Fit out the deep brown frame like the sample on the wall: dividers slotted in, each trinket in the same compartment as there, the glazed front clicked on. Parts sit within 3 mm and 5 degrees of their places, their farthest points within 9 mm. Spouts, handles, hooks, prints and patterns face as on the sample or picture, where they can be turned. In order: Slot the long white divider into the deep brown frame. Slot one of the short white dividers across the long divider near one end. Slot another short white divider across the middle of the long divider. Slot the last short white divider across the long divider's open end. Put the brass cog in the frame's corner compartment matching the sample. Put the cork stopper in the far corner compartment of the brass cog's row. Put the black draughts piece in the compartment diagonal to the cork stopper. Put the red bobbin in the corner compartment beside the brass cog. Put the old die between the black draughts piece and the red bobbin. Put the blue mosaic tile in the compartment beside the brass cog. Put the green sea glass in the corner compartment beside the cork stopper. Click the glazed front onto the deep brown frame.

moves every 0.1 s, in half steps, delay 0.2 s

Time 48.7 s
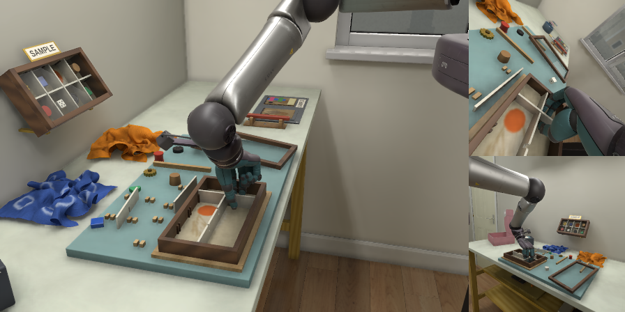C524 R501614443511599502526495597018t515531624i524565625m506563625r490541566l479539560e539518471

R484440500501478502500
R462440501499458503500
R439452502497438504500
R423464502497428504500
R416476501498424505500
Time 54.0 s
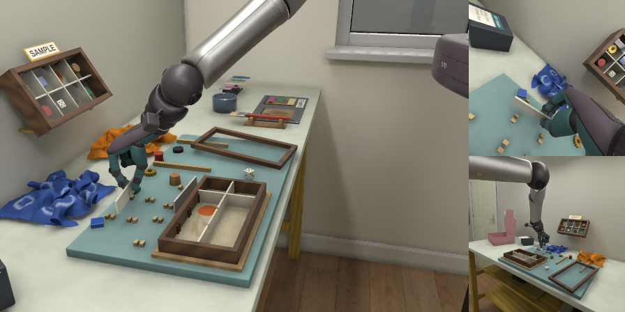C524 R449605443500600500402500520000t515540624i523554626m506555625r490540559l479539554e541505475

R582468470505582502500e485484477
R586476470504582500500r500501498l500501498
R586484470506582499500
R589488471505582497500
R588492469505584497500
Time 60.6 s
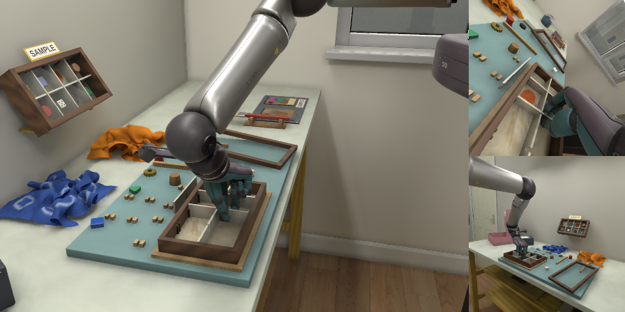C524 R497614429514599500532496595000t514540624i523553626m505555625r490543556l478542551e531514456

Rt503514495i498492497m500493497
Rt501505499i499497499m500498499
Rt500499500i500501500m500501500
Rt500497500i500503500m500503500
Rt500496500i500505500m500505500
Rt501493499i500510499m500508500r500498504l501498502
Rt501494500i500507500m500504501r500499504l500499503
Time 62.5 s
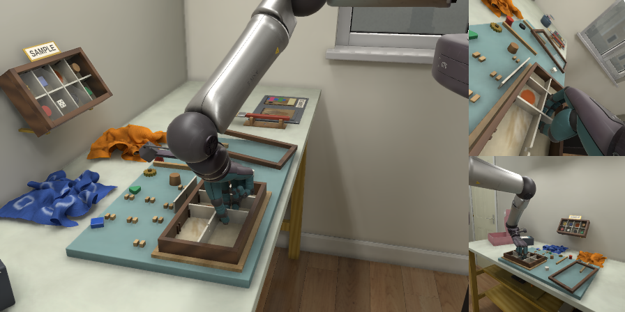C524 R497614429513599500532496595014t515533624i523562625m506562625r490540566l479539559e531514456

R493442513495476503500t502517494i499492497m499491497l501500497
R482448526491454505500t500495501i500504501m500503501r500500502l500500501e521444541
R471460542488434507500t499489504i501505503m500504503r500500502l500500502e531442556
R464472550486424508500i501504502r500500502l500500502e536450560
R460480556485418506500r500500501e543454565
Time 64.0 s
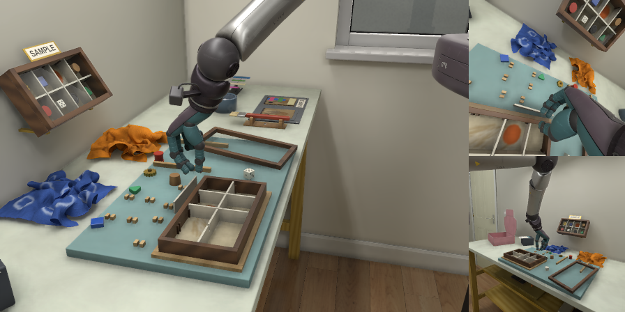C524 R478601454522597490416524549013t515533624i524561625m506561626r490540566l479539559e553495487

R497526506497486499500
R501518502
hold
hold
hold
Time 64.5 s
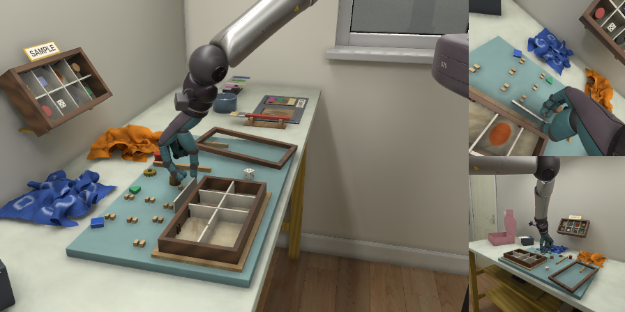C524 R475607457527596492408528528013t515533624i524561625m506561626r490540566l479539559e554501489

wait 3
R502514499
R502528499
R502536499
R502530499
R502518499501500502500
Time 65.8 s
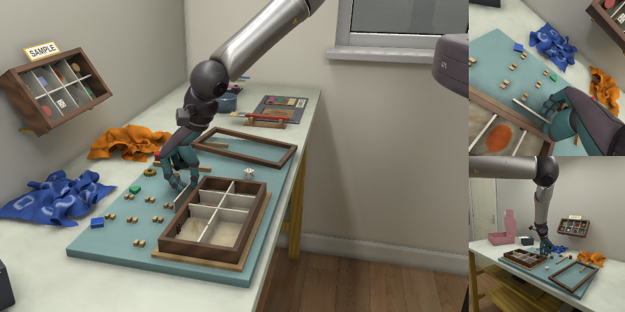C524 R474614457526596492408527528013t515533624i524561625m506561626r490540566l479539559e553506488

Rt500505500i500494500m500494499
Rt500504500i500494500m500494499
Rt500504500i500494500
Rt500503499i499498499m500499499
Rt501508497i498498498m500498498r500500498l500500498
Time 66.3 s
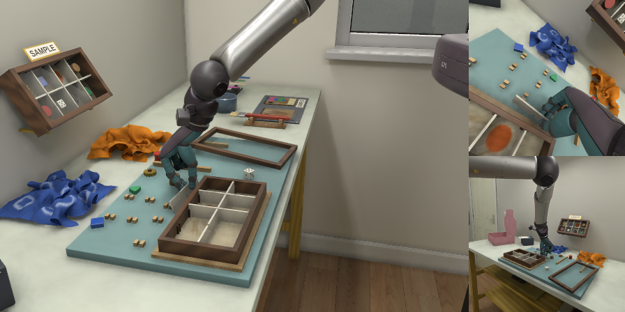C524 R474614457526596492408527528002t515537625i525554626m506553626r490540566l479539559e553506488

Rt501513495i498496497m500496497r500500497l501500497
R502498499t501512496r500500497
R502488499t501512496i499494497m499494497r500500497l501501497
R502476499i499493498r500500497
R502458499r500500497l500500498
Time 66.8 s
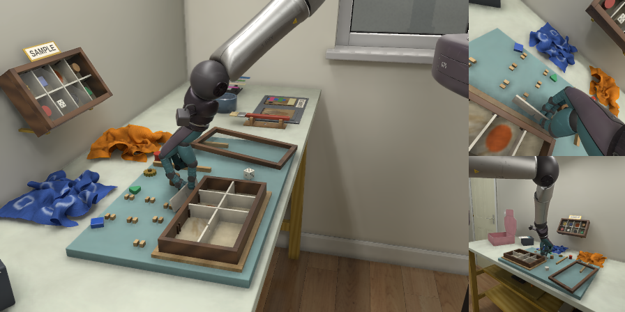C524 R474614458526596492408527528000t515539624i524554625m507553625r490540563l479539557e553506488

R504444495500504500500r500500497l500500498
R511436478503524505500e500452496
R521438459507548508500m500494498r500501497l500501498e491444484
R529448438510568510500e476452470
R534460426514578513500
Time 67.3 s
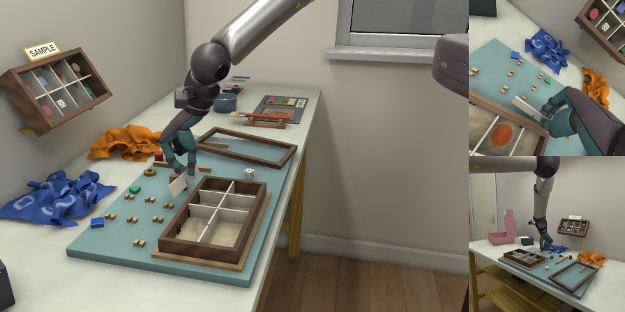C524 R475604456524597491410526536000t515539624i524553626m506553625r490540559l479540553e554499489

R538470417516582512500r500501499l500501499
R539478414518584511500
R540484411518586508500e429514414
R540490411519586505500r499501499
R541496409519586501500
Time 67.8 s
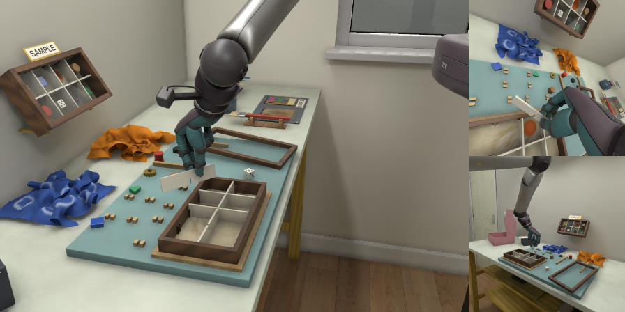C524 R482596439509599491445512583000t515539624i524553626m507553626r490541557l478541551e545491478

R539500410520584498500
R537508415519580496500
R534516426516572496500
R528524443513558495500
R518530462509542495500
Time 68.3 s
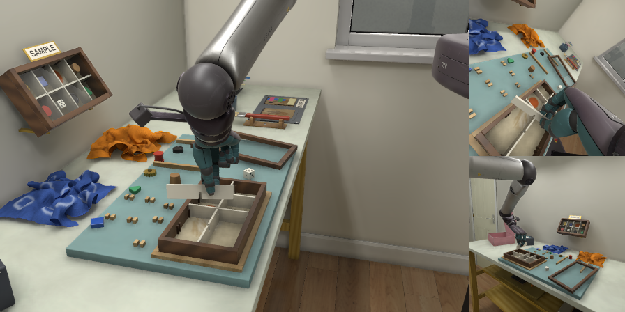C524 R490596420506600502506498600000t515539624i524553626m507553626r489542556l478542551e531498456

R510530481504524495500
R505528493e497532486
Re500520496
R503508501
hold
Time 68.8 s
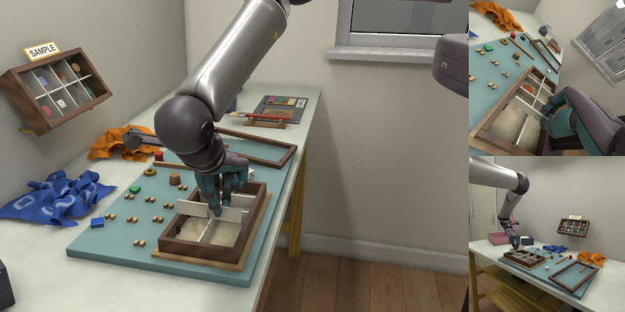C524 R493602414509599505530492595000t515539624i524553626m507553626r489542556l478542551e527508445

hold
hold
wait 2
R496508505495498491500
R490516508493496483500
R490518508493498483500t502511497m499493497r500501500
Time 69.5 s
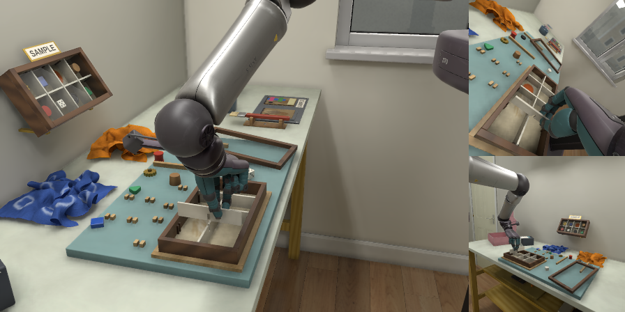C524 R493603414510599505530492595000t515539624i524553626m507553626r489542556l478542551e527509445

R493512504497498495500
R498510501501500506500
R503510501502500512500
R504510500504500511500
R505506502503500510500
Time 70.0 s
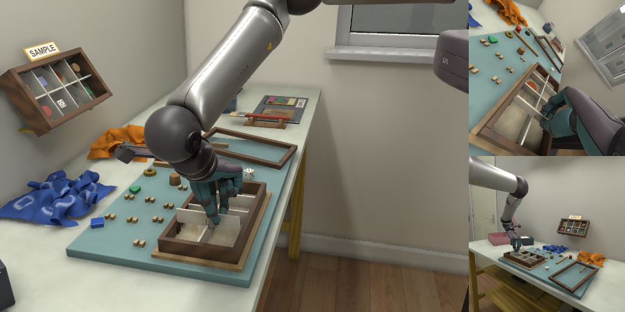C524 R492606414515599502528493596000t515538625i524553626m506552626r490543556l478542551e527512444

hold
hold
hold
hold
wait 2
Rt503512496i499495498
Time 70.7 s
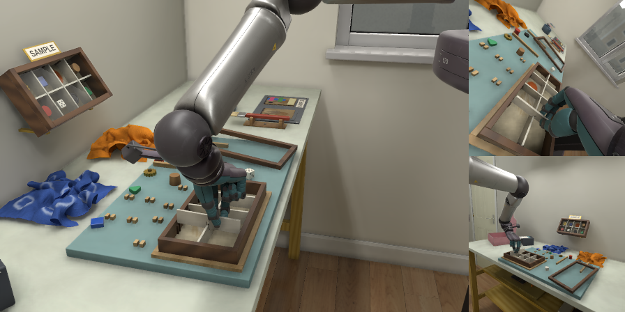C524 R493608414510599504528493596000t515538625i524553626m506552626r490543556l478542551e527512445

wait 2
R501500502498496501500
R499498503497494499500
R499502503497496495500
R497506504498498492500
R499506507
R501504513499502498500
R503502514
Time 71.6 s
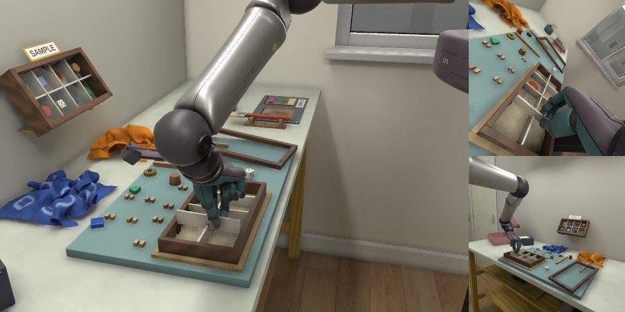C524 R493608414513599503526494596000t515538625i524553626m506552626r490543556l478542551e527512445

R505502513500500500500
R504500511500500500500
R499500510
R500500504500500500500
R502500499
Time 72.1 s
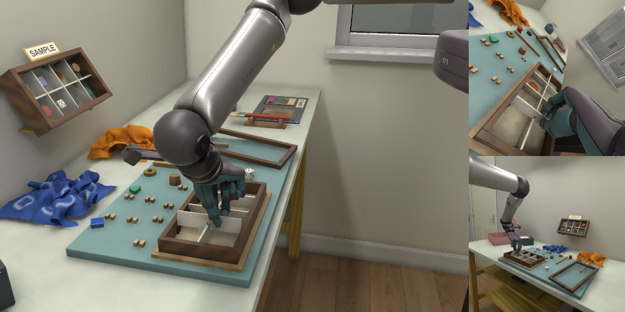C524 R493608416514599502526495596000t515538625i524552625m506553626r490543556l478542551e528512446

R502502495500498500500t505513495i498496498
R500504491
R498504492500498500500
hold
hold
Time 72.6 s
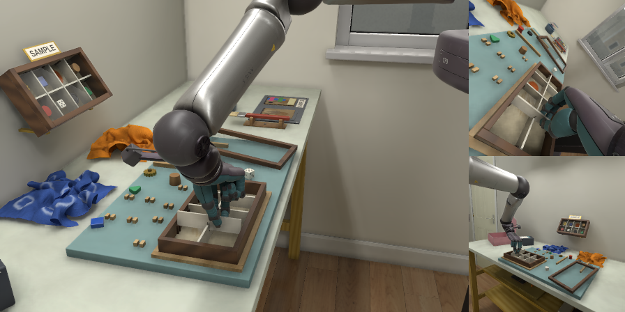C524 R493609416514599502525495597000t515539624i524553625m506553626r490543556l478542551e528512446

R500500500500500500500
hold
hold
hold
R500514500500500496500t504517494i499493497m499490494
R498526501498500492500t504520493i498491497m499489494
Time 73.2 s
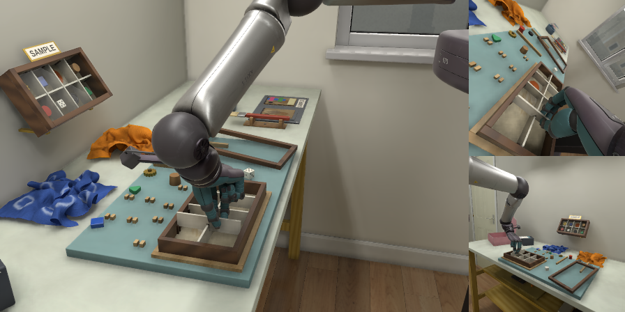C524 R493609415514599502525494597000t515539624i523553625m506553626r490543556l478542551e527513445

R498528501t504520492m499489494
R499520503
R501512502499500503500
R503502501501500506500
hold
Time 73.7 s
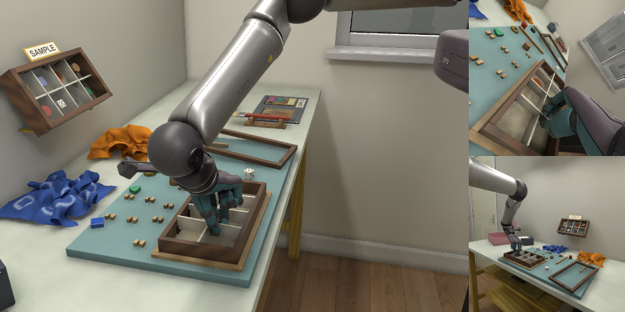C524 R492613415518598501524494597000t515539624i523553625m506552625r490543556l478542551e527516443

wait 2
Rt503515495i499494498m500492496
Rt501505498i500498499m500497498
Rt500499500i500501500m500501500
R501500502t500497500i500503500m500503500
Rt500496500i500505500m500505500
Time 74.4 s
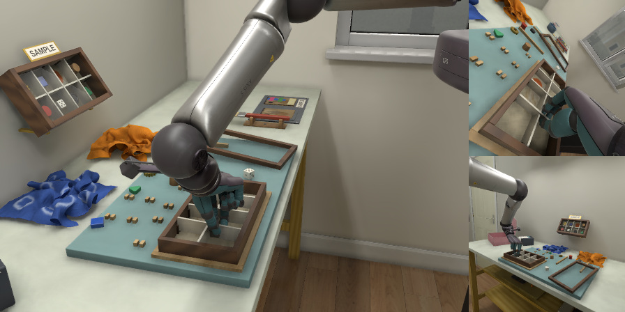C524 R493613415515599502524494597000t515538624i524553626m506553625r490543556l478542551e527515443

Rt500492500i501511500m500509500r500499502l500499501
Rt500495500i500511500m500507500r500498506l501498505
Rt500498500i500509500r500499504l500499504
Ri500506500
Ri500503500r500500502l500500502
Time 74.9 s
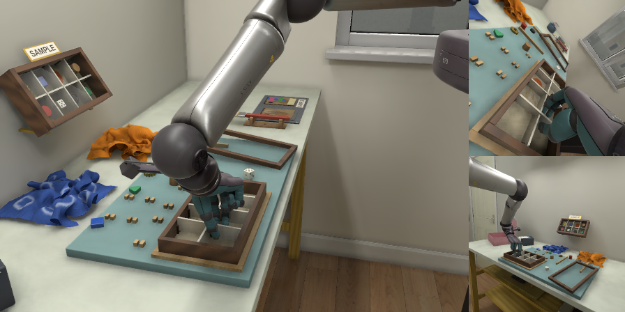C524 R492613415515599502524494597017t515531624i523563625m506562625r490541560l478540554e527515443

Ri501501500
Ri501499500r500500502
Rr500500502l501500502
Ri500498501r500500502
R503496501i500498501r500500502
R503484501i500497500l500500501
R502470499i500497500r500499501
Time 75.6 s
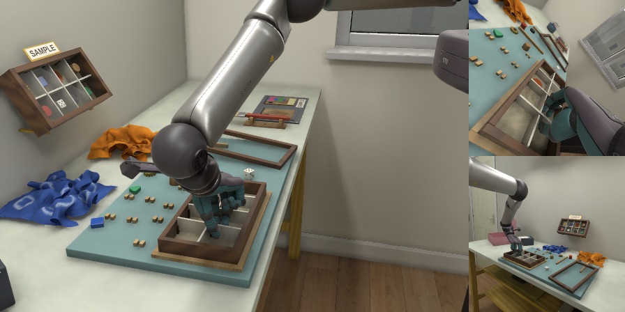C524 R493613415515599502525494597018t515531624i524566626m506563625r490541564l479540558e527515443

R500464500l500499501
R501468502i500499500r500499501
R503478501
R503490501
hold
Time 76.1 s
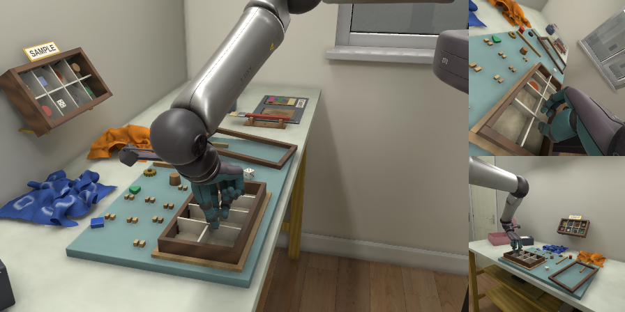C524 R492607415515599502524494597016t515531624i524562626m506563625r490540566l478539560e527512445

hold
R495498503498500505500t500505500i500494500m500495500
R489498504500502512500
R482498508498502517500t500505500i500494500m500495500
R478498510497502520500t500504500i500493500m500495500
R480498509497500520500t500504500m500495500
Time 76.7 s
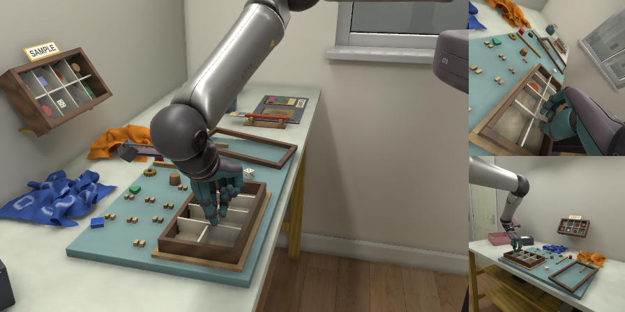C524 R491606415513599501525495597009t515535624i524558626m506559625r490540566l478539560e527511446

R485500506499500514500t500504500m500494500
R492506502t500505500
R497512502t500505499i499497499m500497499r500500499
R501518502t501513495i498493497m499494497r500501498l501501498
R503520501t501514494i498492496m499493496r500500497l501501497
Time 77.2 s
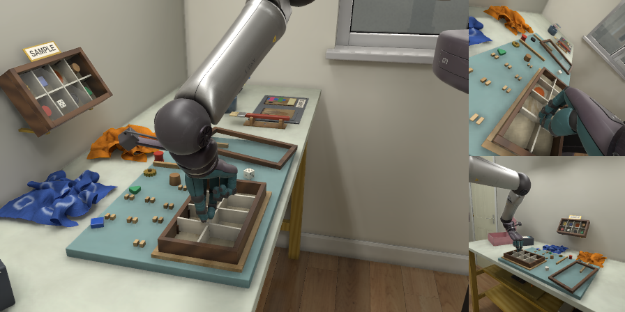C524 R487607416501600500526500597000t515540625i524551626m506551626r490540566l478539560e528509448

R503520501t501508497i499496498m500496498r500500497l501501497
R502518499t502518492i497489496m500492495r500500497l501500497
R502518499t504529485i494481492m499487493r500500497
R502514499t504531483i493480491m498486492r500500497l500500498
R502504499498500501500r500500497l500500498e503506505
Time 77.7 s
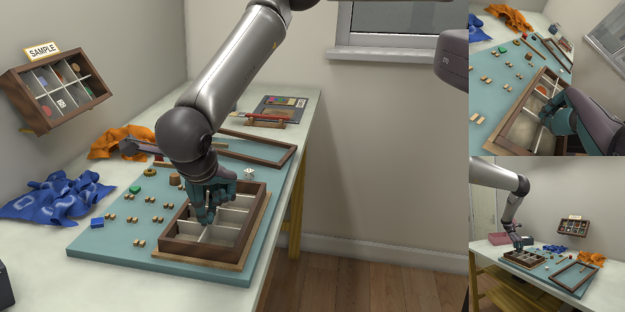C524 R487609417501600500526499597000t516544623i524550626m506549624r490540562l479540556e528511447

R503492498l500500498e503498510
R503482498i494485492r500501497l500501498e502492508
R504476500l500501498e502486508
R503478501t502515494i497495497m499493497r500501499l500501499e500488504
Rt502514494i497495497r500501500l500501500e500494500
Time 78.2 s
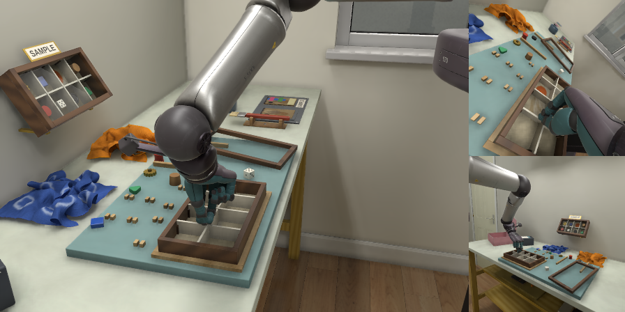C524 R486609416500600500526500597000t515545623i524546624m506549624r490540558l479540553e528511448

Rt504525487i496488494m499488493l500500501
Rt505529484i495484492m499486491r500501500
Ri494486493m499486491l500500499
Rt503522488i494490495m499488493r499501499
Rt502516492i496491496m499491495r499501498l500501498
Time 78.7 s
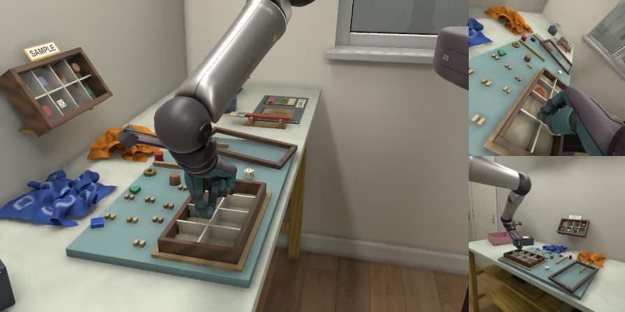C524 R486606416500600500526500597000t516549622i526547624m506548624r490542557l478541552e528509448

Rt501509495i498495498m499495497r500501498l500501498
Rt499500499i499499500m499499500r500501498l500501498
Rt498495501i500501501m498502502r500501499l500501500
Rt498495500m500502501r500500502l501499502
R503496501t498496500i500501500m500502501r500499502l500499501
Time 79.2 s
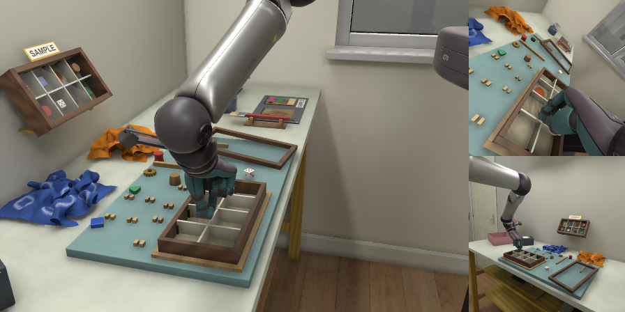C524 R487606416500600500526500597000t515549621i525549625m505548624r490543555l478542550e528509448

R503488501t498493501i502504501m500505501l500499501
R501480502t498488502i503510502m499511502r500497504l501498505
R501478502t498485502i503515503m499514503r500498508l502497506
R501480502i501509500m500510501l501498507
R503486501t500495501i500510501m501504500r500500504
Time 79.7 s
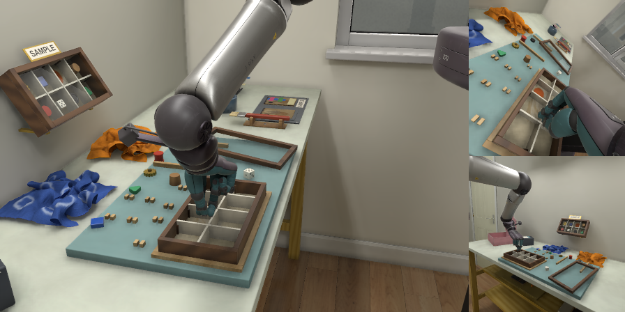C524 R487605416500600500526500597000t514542622i526551626m504553625r490542558l478541552e528508449

Rt501498501i500507500r500500502
Ri498503499r500500502
Rt501501500i498499498m501500499
Rt501501500
hold
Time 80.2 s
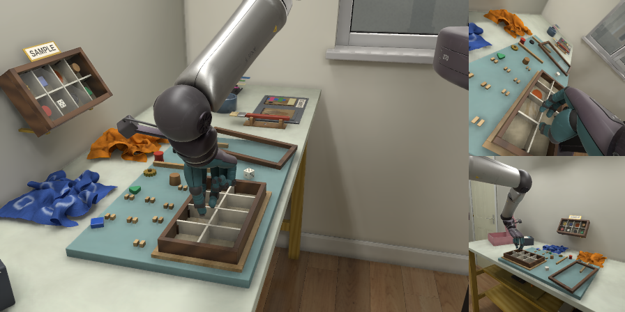C524 R487602417500600500526500597018t513531624i526564627m505562626r490540565l478539559e528506449

Rt501501501i499499500m501499500
hold
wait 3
Rt500499500i500502500m500499499
Rt500489502i499513503m499493494
Rt500474502i497529502m498482476
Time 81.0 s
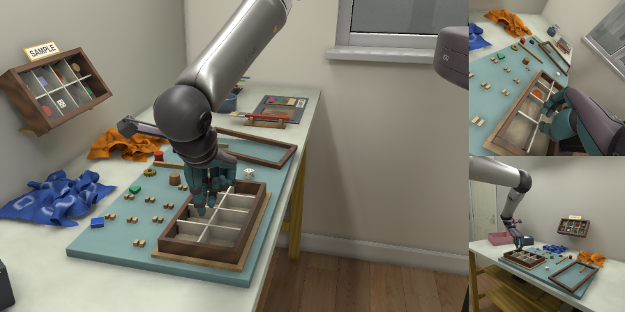C524 R487602417500600500526500597014t515532625i524561626m507561626r490540566l479539559e528506449

Rt501463499i494536498m499485462
Rt501467496i494529495m500493464
Ri495516496m501500476
Rm501500488
hold
